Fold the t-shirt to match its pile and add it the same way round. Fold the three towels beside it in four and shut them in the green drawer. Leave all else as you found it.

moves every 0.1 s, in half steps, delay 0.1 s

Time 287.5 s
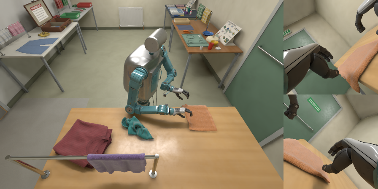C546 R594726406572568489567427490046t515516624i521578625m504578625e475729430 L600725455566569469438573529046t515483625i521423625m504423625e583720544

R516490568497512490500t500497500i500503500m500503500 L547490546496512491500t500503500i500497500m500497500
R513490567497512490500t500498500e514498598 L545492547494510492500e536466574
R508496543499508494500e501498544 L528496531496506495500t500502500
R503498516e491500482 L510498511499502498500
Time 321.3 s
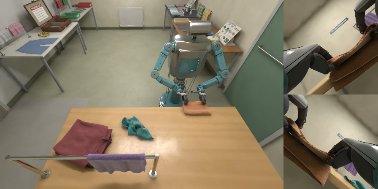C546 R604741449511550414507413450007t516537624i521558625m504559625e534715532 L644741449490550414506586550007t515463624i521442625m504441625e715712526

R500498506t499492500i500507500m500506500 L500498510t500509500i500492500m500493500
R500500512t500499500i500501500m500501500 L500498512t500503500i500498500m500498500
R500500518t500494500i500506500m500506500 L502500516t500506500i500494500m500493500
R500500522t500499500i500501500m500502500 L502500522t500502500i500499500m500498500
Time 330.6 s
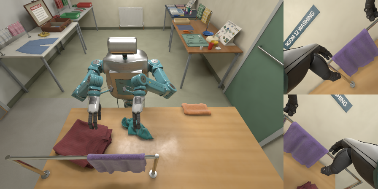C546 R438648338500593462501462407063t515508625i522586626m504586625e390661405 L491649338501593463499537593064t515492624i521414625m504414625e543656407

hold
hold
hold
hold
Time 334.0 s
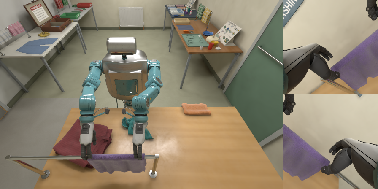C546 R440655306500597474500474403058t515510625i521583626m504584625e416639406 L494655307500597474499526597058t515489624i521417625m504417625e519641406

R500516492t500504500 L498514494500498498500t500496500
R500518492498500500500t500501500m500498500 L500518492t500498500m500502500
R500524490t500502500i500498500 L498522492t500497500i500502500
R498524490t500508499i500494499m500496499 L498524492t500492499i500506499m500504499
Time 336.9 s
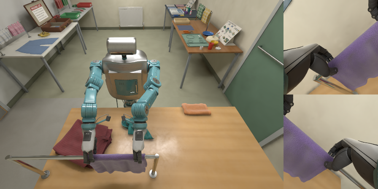C546 R440664303500596474501474404026t515528624i521568625m504569625e421639407 L494664303501597474499526597028t515474624i521431625m504431625e516643406

Rt501508498i500493499 Lt500499500i500502500m500501500
Rt501508498 Lt500496499i500504499m500503499
Ri500493498m500495499 Lt500499501i500505500m500504500
Rt500507498 Lm500505500
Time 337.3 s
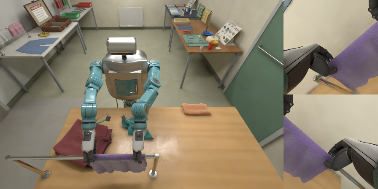C546 R440664303500596474501474404020t516532623i521567625m504568625e421639407 L494664303501597474499526596024t515471624i521432626m504432625e516643406

Ri500492498
Rt500507498 L500502502t500497499i500505498m500502499
Lt500491497i499509497m500505498
Lt501487496i499512497m500507498
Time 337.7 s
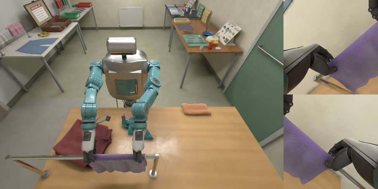C546 R440664303500596474501474404020t516532623i521566625m504567625e421639407 L494664303501596474499526596022t515469624i521433626m504433626e516643406

Rt501508498
Rm500495499
hold
hold
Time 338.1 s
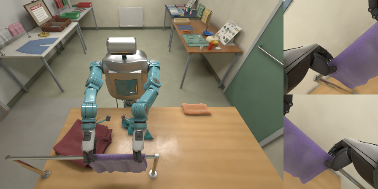C546 R440664303500596473501473404019t516532623i521566625m504567625e421639407 L494664303501596474499526596020t515468624i521433626m504433626e516643406

hold
hold
hold
R500502502 L500500502
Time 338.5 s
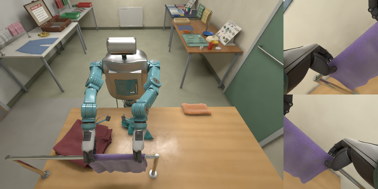C546 R440664303500596473501473404019t516532623i521566625m504567625e421639407 L494664303501596474499526596020t515468624i521433626m504433626e516643406

R500500502t501510498i500491498m501494499e496504498 Lt501487496i500513496
R500498502t501510497m501494498e498500500 L500498502t501486496i500514496
Rt501510497i500491498m500494498e504494502 L500496502
R500498502t501511497i499490498m500493498e496504498
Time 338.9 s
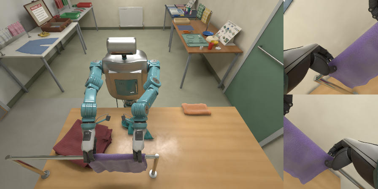C546 R440663303500596473501473404017t516533623i521565625m504566625e421639407 L494663303501596474499526596017t515466623i522435626m504434626e516643406

Re486516494 L500502500m501505498
R498506498i499492498 Lt501491497i499509497
R498504500t500507498m500495499e510488504 L502504498m500504499
Ri500492498e514484506 L502502500
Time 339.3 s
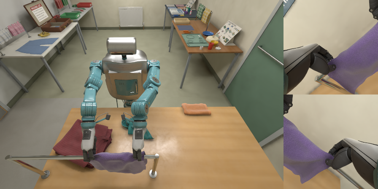C546 R440662303500596473501473404009t516538622i521562625m504563625e420639407 L494662304501596474499526596008t515462623i521440624m504439624e515641406

R500504500m500495499e508494504 Le504492502
R500502500t500508498m500495499e492508496 L502502498t501491497i500508498
R498502502i500492497m500495498e482522490 L502502500
R498502500m500495498e484516492 L500502500
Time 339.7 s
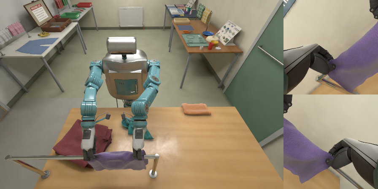C546 R440662303500596473501473404007t516539622i521560625m504562625e420638407 L494661304501596474499526596005t515461622i521442624m504440624e515640407

R498500500t501508497i499491497m500494498e492504498 L502500500t501491497m500502499
R500500502e500498500 Li499508497
R500500502t501509497e502498500 L500498500
R500498502e498498498 L500498500
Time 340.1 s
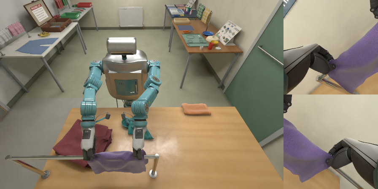C546 R440661304500596474501474404006t516539622i521559624m504560625e418640407 L494661304501597474499526597004t515460622i521442624m504441623e516640406

R500498502e500498500 L500496500
R500498502e502498500
R500498500e502496498 L500496502
R500496500e500496500 L500496502
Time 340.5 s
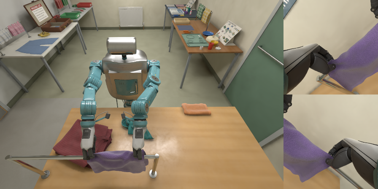C546 R440661304500596474501474404005t516539622i520559624m504559625e418639407 L494660304501597474499526597004t515460622i521442624m504441623e515640407

R500496502t501509497e500496500
R500496502e498494500 L498496502e498498500
R500498502m501496499 L498496502
R500496500 L500496500
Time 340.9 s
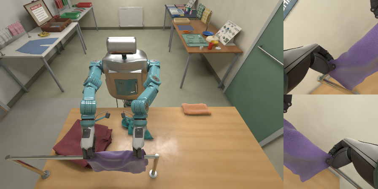C546 R440660304500596474500474404004t516540622i520559624m504558624e418639407 L494659305501597474499526597004t515460622i521443624m504441623e515640407

L500496500
R500496500i500492498 L500494502
R500496502e494500498 Le502502500
Rt501510497e492502498 Lt502491497e500502498
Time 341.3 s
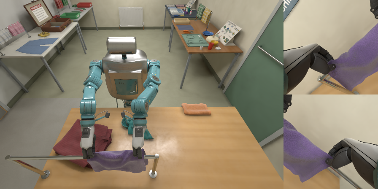C546 R440659304500597474501474403004t516539623i521558625m505558624e419637407 L494659305501597474499526597004t515460622i521443624m504441623e515639407

R500500500i500492497e496502498 L500500500e500492502
Ri500491497m500496499e498498500
Rt501511496
Lm500502500
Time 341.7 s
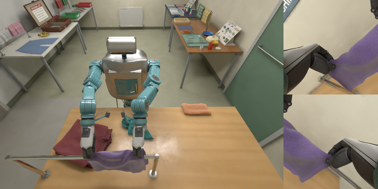C546 R440659304500596474501474404003t516539623i521558625m505557625e418638407 L494658305501597474499526597003t515460622i521443624m504441623e515639407

hold
hold
hold
hold
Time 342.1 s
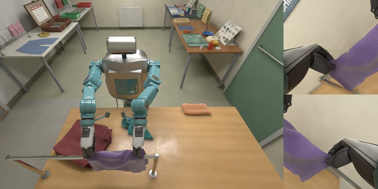C546 R440659304500596474501474404003t516539623i521558625m505557625e418638407 L494658305501597474499526597003t515460622i521443624m504441624e515639407

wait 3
R500488500498500500500t501513495i499489496m500495498 L500490502498500500500t502489496i499509497m501503499
R500478504494500500500t501515495 L500480506496500500500t502487496i499510497
R500466508492500500500i499488496 L502468510492500500500
R498462512490498500500t501515494e452510490 L502462512490502500500t502486495i500510496m500504499
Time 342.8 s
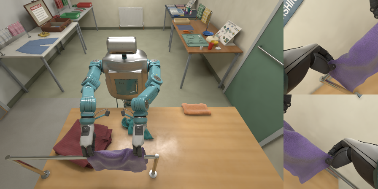C546 R440656305500596471501471404003t516540623i521558625m505557625e416639406 L494656305501596472499528596003t515460623i521443625m505441624e518639407

R500454516488498500500t501515494i499487495m500494497 L502454516488502500500i500511496
R500454520488500500500t501516494 L502452518486500500500t502486494m500505498
R498452520488500500500 L500452520486500500500i499512496
R498450520486500500500 L502452520488500502500
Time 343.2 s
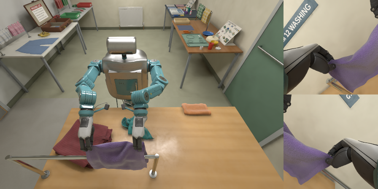C546 R440644308500592462501462408002t516540623i521558625m504557625e404641405 L494644309501592461499539592003t515460623i522443625m504442624e529640406

R498450522486500500500 L502450522488500502500
R498452522488500500500 L502450522486500500500m500505498
R500448524488500500500 L502448524488500500500t502485494
R500444528488500500500 L502446526488502500500
